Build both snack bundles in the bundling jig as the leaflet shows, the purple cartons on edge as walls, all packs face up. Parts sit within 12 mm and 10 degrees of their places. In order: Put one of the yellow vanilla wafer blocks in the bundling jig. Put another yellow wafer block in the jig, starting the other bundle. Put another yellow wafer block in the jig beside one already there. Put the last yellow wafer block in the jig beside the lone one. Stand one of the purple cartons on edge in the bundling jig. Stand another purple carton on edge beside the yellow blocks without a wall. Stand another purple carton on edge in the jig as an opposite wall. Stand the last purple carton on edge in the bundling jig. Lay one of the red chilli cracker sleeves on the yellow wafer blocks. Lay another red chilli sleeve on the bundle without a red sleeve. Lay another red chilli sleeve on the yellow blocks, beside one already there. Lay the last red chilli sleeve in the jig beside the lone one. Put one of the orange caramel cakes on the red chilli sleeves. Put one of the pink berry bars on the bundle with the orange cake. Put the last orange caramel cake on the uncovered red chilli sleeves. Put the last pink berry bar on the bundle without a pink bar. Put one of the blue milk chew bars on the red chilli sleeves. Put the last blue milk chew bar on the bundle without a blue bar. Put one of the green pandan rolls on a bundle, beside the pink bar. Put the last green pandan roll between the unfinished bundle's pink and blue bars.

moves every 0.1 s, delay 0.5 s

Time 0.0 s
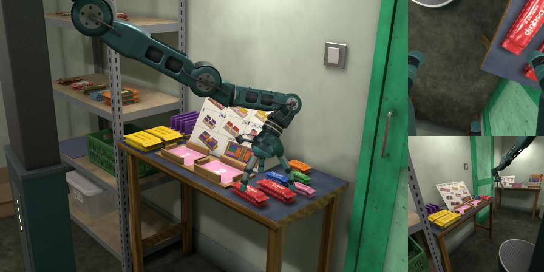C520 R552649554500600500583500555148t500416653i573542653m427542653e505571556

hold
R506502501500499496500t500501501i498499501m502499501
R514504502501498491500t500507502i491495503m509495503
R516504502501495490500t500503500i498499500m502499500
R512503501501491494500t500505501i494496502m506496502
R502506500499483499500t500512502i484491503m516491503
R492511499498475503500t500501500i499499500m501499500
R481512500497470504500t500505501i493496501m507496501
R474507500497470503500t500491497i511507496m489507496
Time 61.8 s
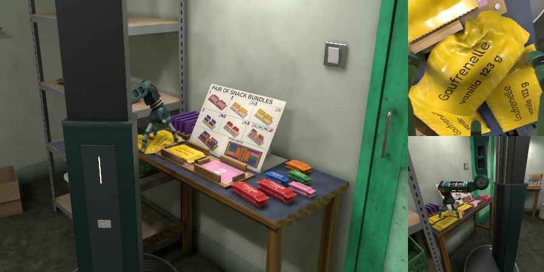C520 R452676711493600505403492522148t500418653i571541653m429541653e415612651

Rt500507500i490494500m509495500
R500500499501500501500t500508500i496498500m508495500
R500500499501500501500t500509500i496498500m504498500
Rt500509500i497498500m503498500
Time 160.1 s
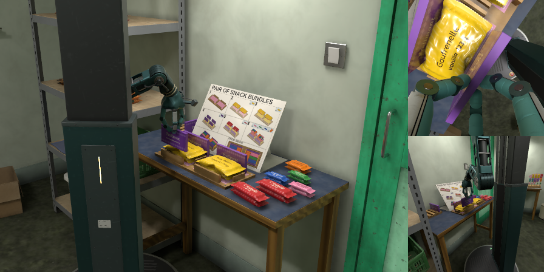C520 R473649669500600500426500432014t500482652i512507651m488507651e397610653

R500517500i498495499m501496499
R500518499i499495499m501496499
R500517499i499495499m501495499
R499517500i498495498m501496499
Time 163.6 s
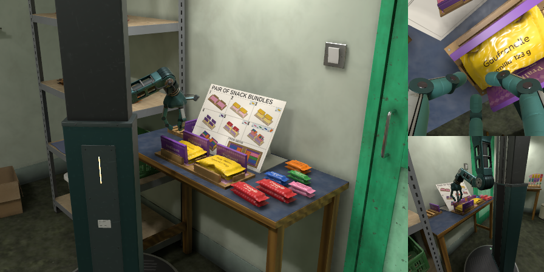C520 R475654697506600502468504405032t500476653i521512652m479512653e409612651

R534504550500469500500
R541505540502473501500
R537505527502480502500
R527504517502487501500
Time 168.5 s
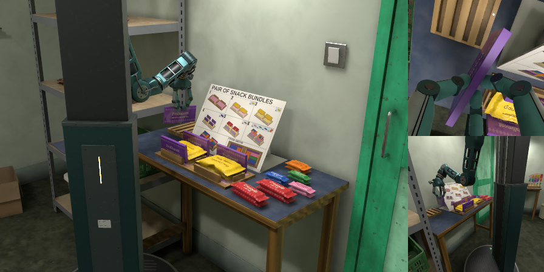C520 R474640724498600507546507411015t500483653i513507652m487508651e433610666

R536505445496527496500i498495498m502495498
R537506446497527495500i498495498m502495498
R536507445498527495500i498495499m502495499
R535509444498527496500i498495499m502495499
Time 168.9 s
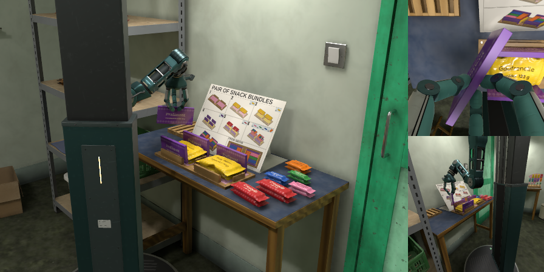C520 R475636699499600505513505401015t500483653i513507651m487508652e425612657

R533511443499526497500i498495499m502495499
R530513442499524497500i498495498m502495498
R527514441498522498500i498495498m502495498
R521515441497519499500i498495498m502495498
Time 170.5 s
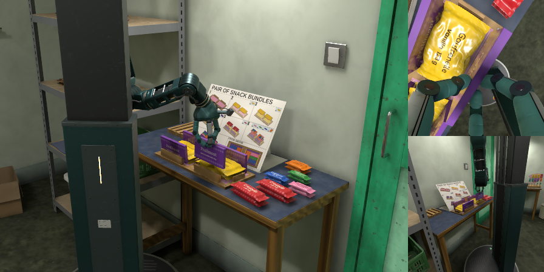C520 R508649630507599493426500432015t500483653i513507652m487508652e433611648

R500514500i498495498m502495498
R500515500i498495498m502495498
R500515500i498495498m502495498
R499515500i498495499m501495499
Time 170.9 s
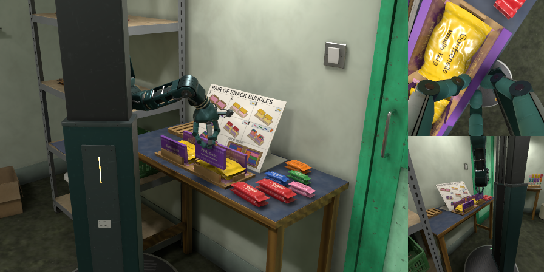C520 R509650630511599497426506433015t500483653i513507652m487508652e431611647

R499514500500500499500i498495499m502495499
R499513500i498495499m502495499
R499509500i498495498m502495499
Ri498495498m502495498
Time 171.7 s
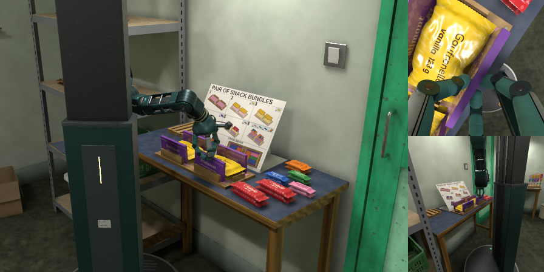C520 R508662630512599497426507433015t500483653i513507652m487508652e429611648

R501500500t500499500i501500500m499500500
Rt500499500i501501500m499501500
Rt500499500i502501500m498501500
R500500500t500498499i503502500m497502500
Rt500495499i506503500m494503500
Rt500493499i507504500m492505500
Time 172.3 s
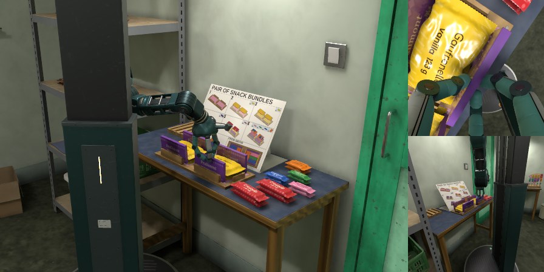C520 R508662630512599497426507433016t500481653i513508652m487508652e429611648

Rt500495500i506503501
Rt500498500m497502501
R500496500e501496499
R500488500e501488499
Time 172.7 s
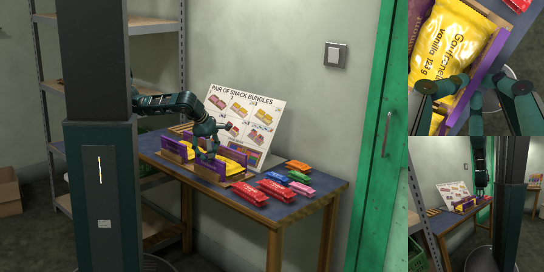C520 R508662630512599497426507433021t500479653i515509652m485509652e429611648

R500480500e501481499
R500476500e501478500
R500477500e501478500
R500483500e501480500
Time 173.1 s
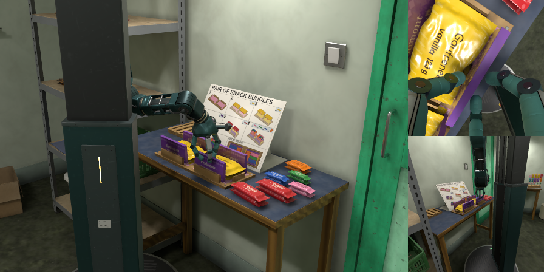C520 R508662630512599497426507433034t500474652i521512652m478513652e429611648

R500492500e500488500
hold
hold
R500499500
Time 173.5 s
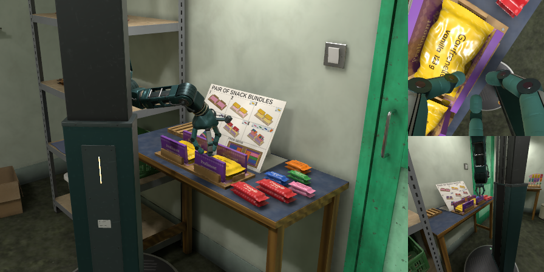C520 R508654630512599497426507433034t500474652i521512653m478513653e429605648

hold
hold
B500500497
B500500493
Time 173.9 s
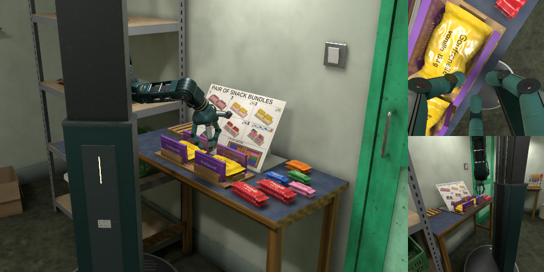C520 R508651630512599497426507433034t500474652i521512653m478513653e429600648

B500500487
B500500481
B500500475
B500500469
B500500464
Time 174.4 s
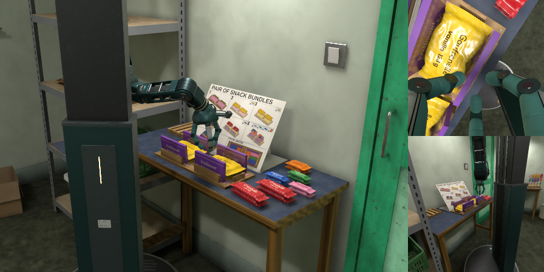C520 R508651629512599497426507433034t500474652i521512653m478513653e429600648

B500500459
B500500454
R500500499 B500500449
B500500444
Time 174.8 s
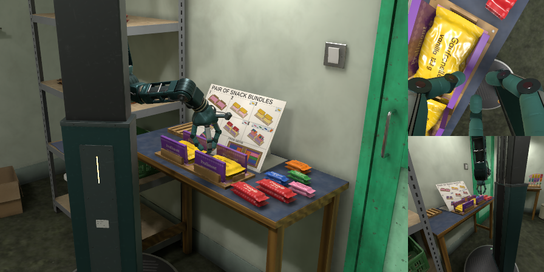C520 R508651624511599497422507438034t500474652i521512653m478513653e430600647

B500500440
B500500435
B500500431
B500500428
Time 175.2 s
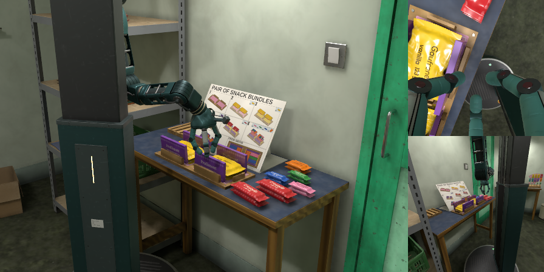C520 R506651613511599495415507448034t500474652i521512653m478513653e432600645

B500500425
B500500421
B500500418
R499500500 B500500416
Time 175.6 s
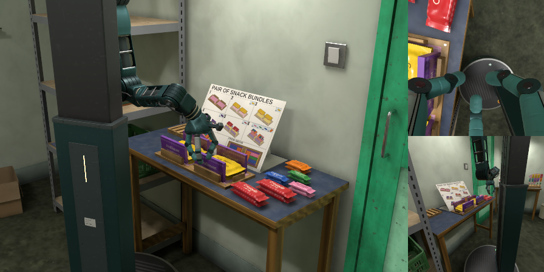C520 R502651599510599494408507461034t500474652i521512653m478513653e433600643

B500500415
B500500412
B500500411
B500500410
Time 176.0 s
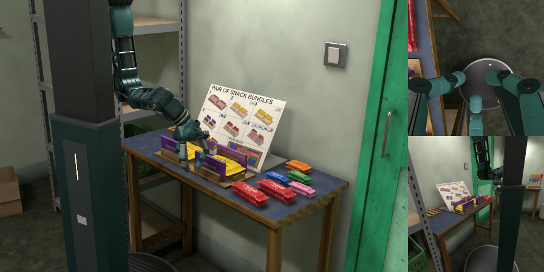C520 R492651582508599492402507482034t500474652i521512653m478513653e435600639

B500500409
B500500409
B500500409
B500500410
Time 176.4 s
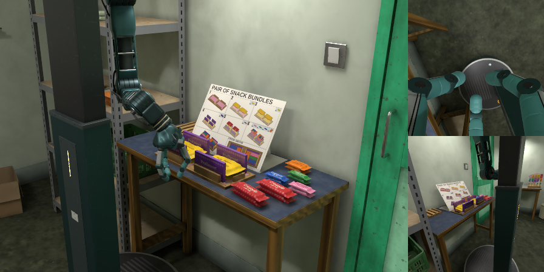C520 R474651563506599490401507510034t500474652i521512653m478513653e435600633

B500500411
B500500412
B500500414
B500500416
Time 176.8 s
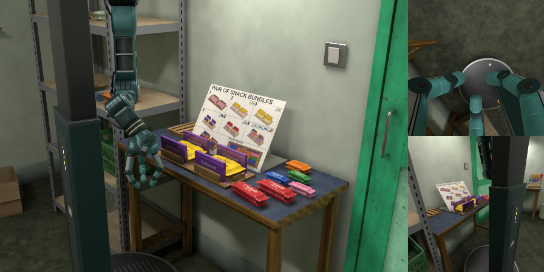C520 R454651550503599489407507535034t500474652i521512653m478513653e434600628

B500500418
B500500421
B500500424
B500500428
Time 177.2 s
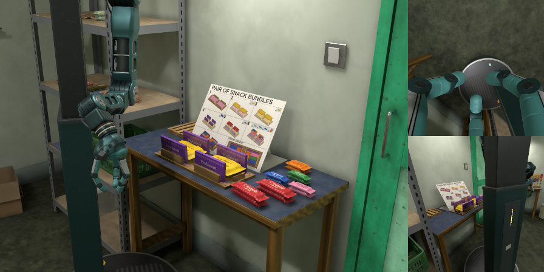C520 R434651544500599488417507555034t500474652i521512653m478513653e433600625

B500500431
B500500436
B500500440
B500500444
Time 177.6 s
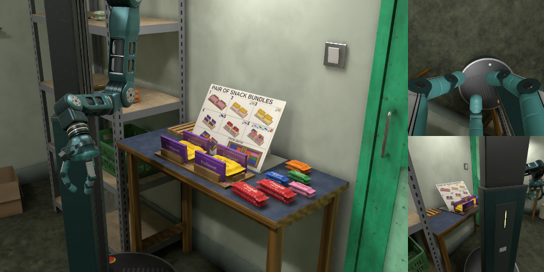C520 R410651543497599488434507575034t500474652i521512653m478513653e429600621

B500500449
B500500454
R501500500 B500500459
B500500464
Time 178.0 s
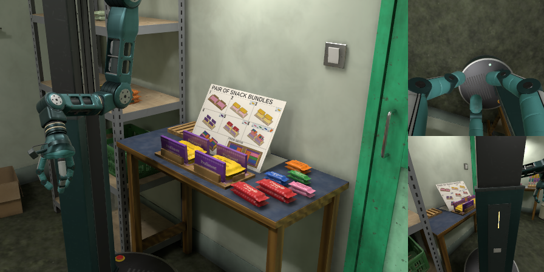C520 R392651546495599489450507586034t500474652i522512653m478513653e427600619

B500501470
B500501476
B500501481
B500501487
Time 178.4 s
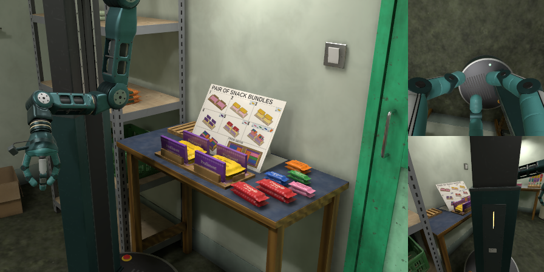C520 R381651550494599490462507592034t500474652i522512653m478513653e425600618

R501500499 B500501493
B503501499
B512501505
B526501510
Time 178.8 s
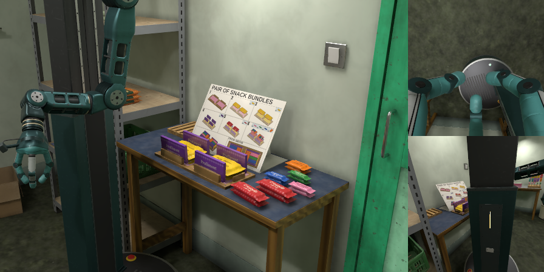C520 R373651553493599491470507595034t500474652i522512653m478513653e423600617

B540501514
B551501516
B559501520
B563501523
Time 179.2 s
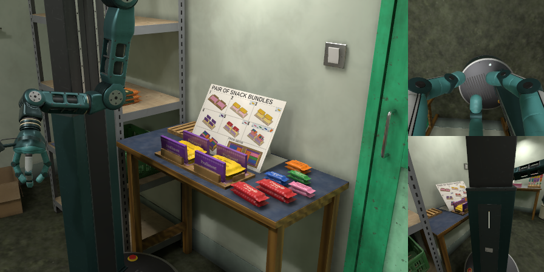C520 R372651554493599491472507596034t500474652i522512653m478513653e423600617

B563502525
B560501524
B553501520
B543501516
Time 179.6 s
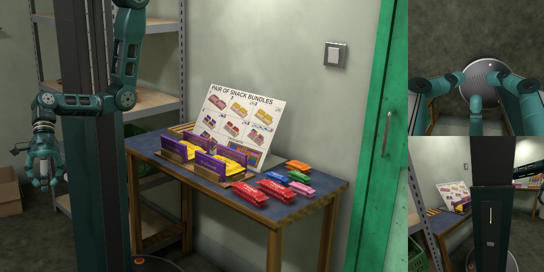C520 R388651546493599490468507595034t500474652i522512653m478513653e437600611

R498500501500500499500 B530501512
B515500504
hold
hold
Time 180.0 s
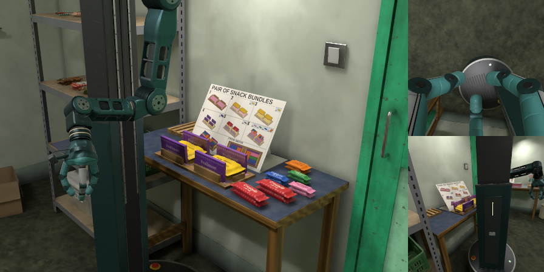C520 R419651533493599490462507592034t500474652i522512653m478513653e462600601

hold
hold
hold
hold
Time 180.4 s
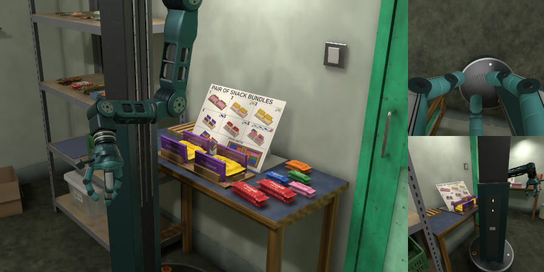C520 R435651527494599490459506591034t500474652i522512653m478513653e475600597

hold
hold
R508498505501494500500i502501500m499501500
R521496510502486501500t500494500i506504500m494503500
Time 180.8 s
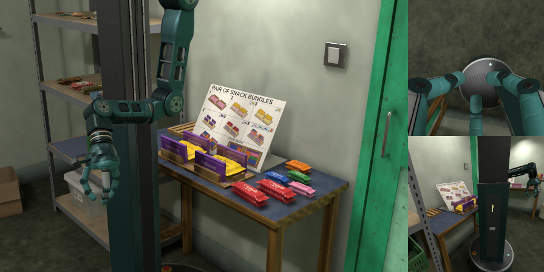C520 R433651528495599490459507591034t500474652i522512653m478513653e475600597

R538498517503477502500t500488500i511506500m489506500
R549502523504470502500t500484500i514508500m486508500
R555504526504466502500t500483500i516509500m484509500
R556505527504464501500t500482500i516509500m484509500
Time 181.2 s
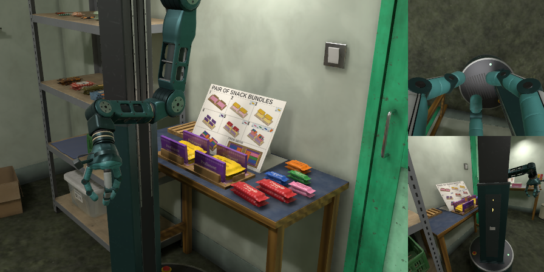C520 R434651528495599490458507591034t500474652i522512653m478513653e475600597

R556505527504464501500t500483500i515509500m484509500
R556505527505464501500t500489500
R557505527505463500500
R557505527504463500500
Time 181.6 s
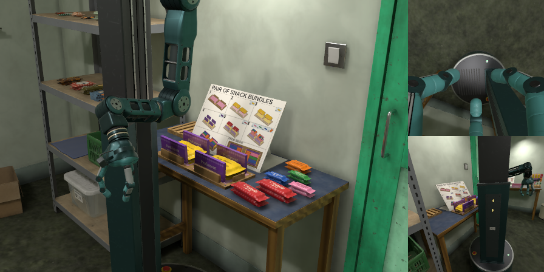C520 R450650536495600493429501570061t500460653i533519653m467519653e483601605

R557505527504463499500
R557506527504464499500
R557506526504464499500
R557505527504464499500
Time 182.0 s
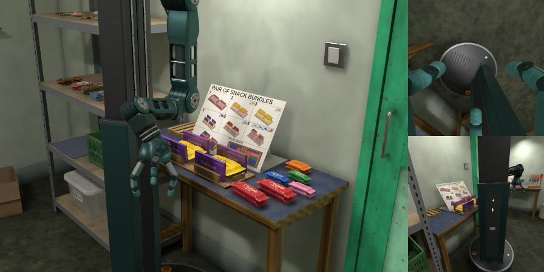C520 R473652547495600496404496526099t500442653i549529653m450529653e488600614

R558505527504464498500
R558506527504464498500
R558507527504464498500
R558507527504465498500
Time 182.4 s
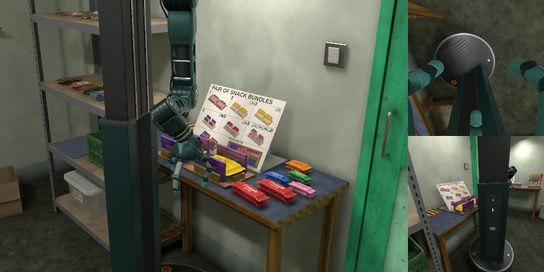C520 R497655559495600499404495474101t500441653i550529653m449530653e485600621

R558507527503467497500
R558508528502468497500
R558509528501470497500
R558510529501472497500
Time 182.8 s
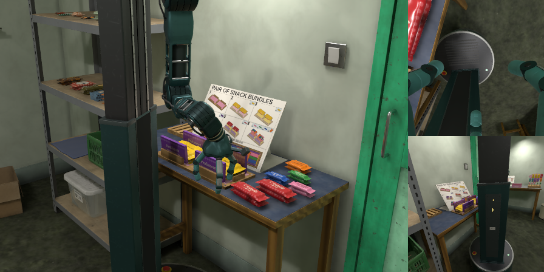C520 R520657570495600501429498429101t500441653i550529653m449530653e481600614

R556511528500474496500
R552511526499476496500
R542508521499481497500
R530505515500486498500
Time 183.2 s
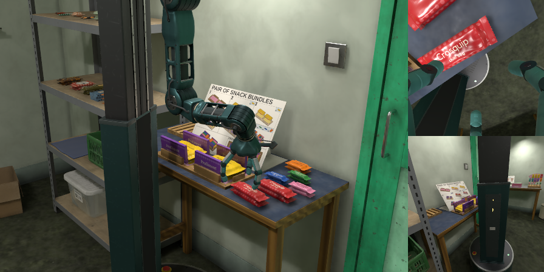C520 R543660582496600502470501405101t500441653i550529653m449530653e490601604

R515502508500493499500
hold
hold
hold
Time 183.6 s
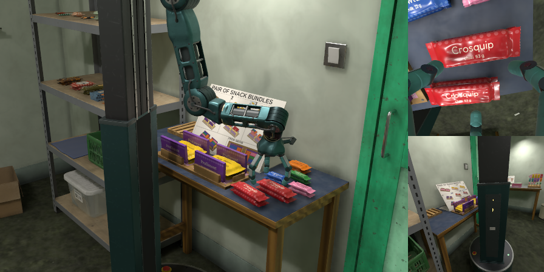C520 R563664592499600500502500400101t500441653i550529653m449530653e503598600

hold
hold
R501501499
hold
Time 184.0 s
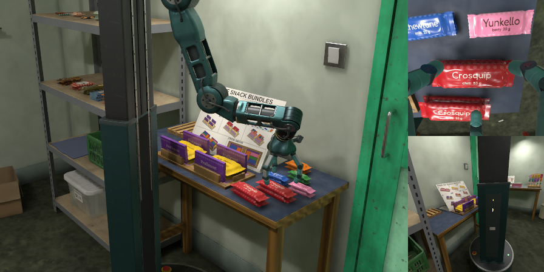C520 R571666596500600499515499401101t500441653i550529653m449530653e511596599

hold
hold
R500509505500499500500t500505500i496498500m504498500
R500519510
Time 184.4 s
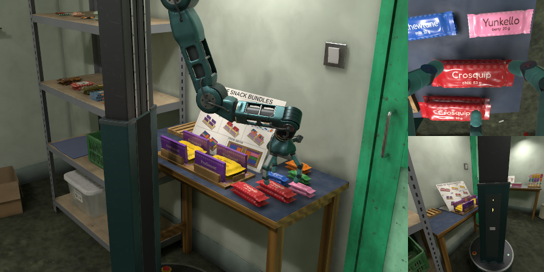C520 R570666596500600500514500401101t500441653i550529653m449530653e511596599

R500525509500499500500
R501524504t500501500i498499500
R501515501t500505499i493496499m507496499
R500506500t500501500i498499500m501499500
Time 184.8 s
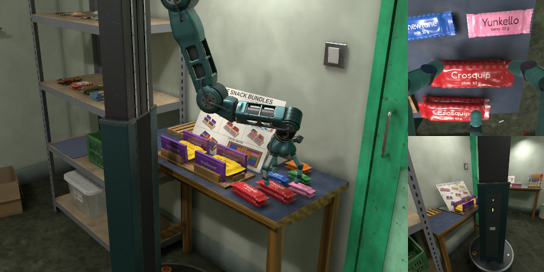C520 R571667597500600500515500401100t500442653i550529653m449529653e512596599

Ri501500500
hold
Rt500499500
hold
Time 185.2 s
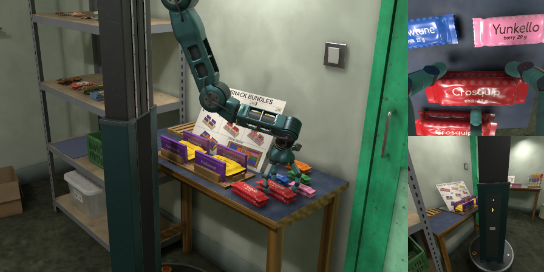C520 R571676599500600500516500401090t500447652i546526653m454527653e514595599

Rt500506500i495497500m505497500
Rt500511500i490494500m510494500
Rt500512500i490494500
Rt500512500i490494500m510494500
Rt500512500i489494500m511494500
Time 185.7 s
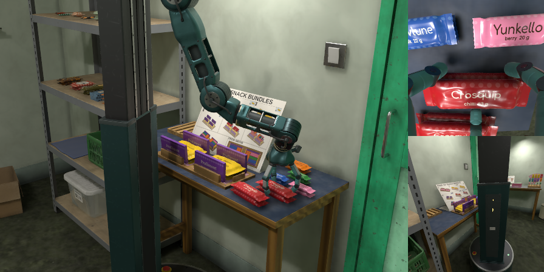C520 R571676599500600500516500401090t500447652i546527653m454527653e514595599

Rt500512500i489494500m511494500
Rt500502499i497498499m504498499
Rt500504499i495497499m506497498
Rt500504499i495497499m506497498
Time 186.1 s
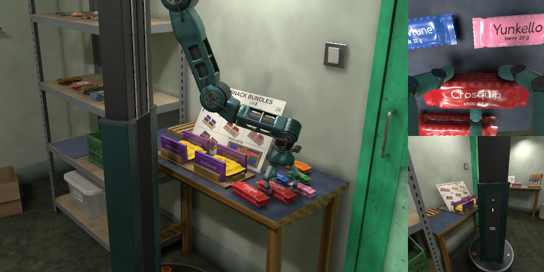C520 R571676599500600500516500401069t500458653i537521653m462522653e514595599

Ri495497499
hold
Rt500502499
R500498500t500502500
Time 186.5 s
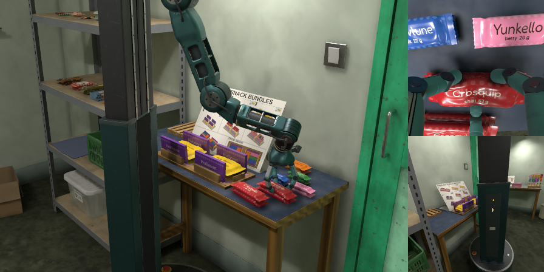C520 R571676599500600500516500401049t500467652i528516652m471517653e514595599

R500495500i498499500
R500488500
R500478500t500502499m503498499
R499478500i498499499
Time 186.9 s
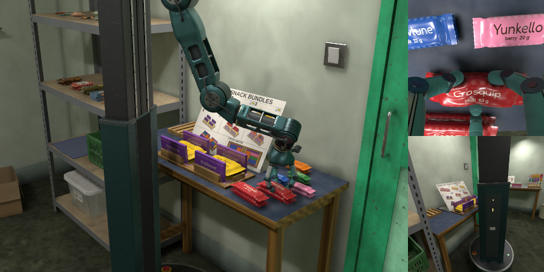C520 R571676599500600500516500401041t500471652i524514652m475515652e514595599

R500488500i498499499
R500497500t500502500
hold
hold
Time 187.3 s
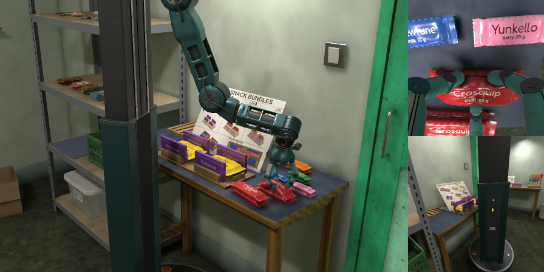C520 R571671599500600500516500401039t500473652i524514652m475514652e512596600

Ri498499500m503498500
hold
hold
hold
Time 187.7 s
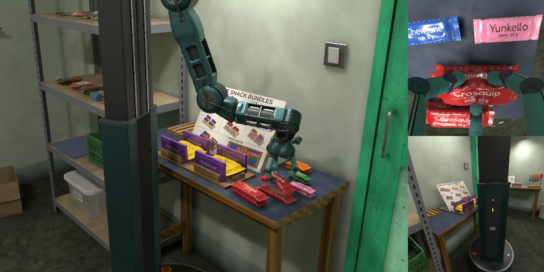C520 R571668599500600500516500401037t500474652i523513651m476514651e511596600

Ri499500500m501499500
R496497503
R488492508500499501500t500500501i501500500m501500500
R476488517499499502500
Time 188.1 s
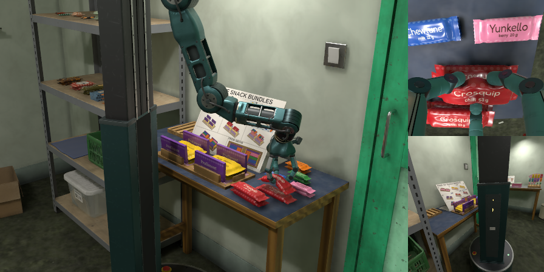C520 R571668599500600500516500401036t500474652i523513652m477513652e511596600

R464486528498498503500
R454486536498498504500
R450486539498498504500i499499500
R449488541498498504500
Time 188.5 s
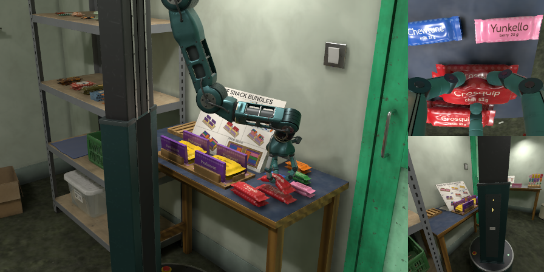C520 R570667600500600500516500401036t500474652i523513652m476514652e511596600

R450490543498498504500
R452492544498499504500
R454495545497500504500
R455497547497500505500
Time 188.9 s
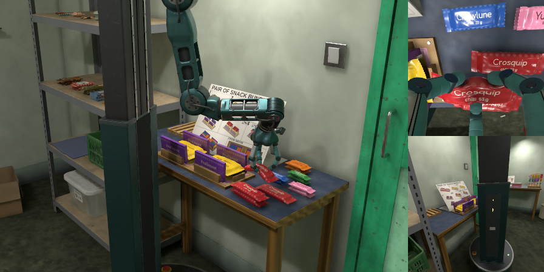C520 R554662611496600497518498402038t500473653i524514652m476514653e497600605

R456497548497500505500
R456497549497500505500
R455498548497500505500
R455498549497500505500
